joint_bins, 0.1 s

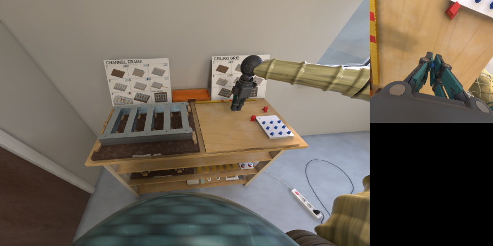R joints 115 57 68 111 102 86 -45, 690 -295 108, 0 -1 -100, -100 -9 0, 6. Torso joints 553. Base. Head 0 46. Camera 131 -1 553, 70 0 -72, 0 -100 0

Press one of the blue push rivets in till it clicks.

127 118 129 128 130 125 137 1 128 128 128 128 128 128
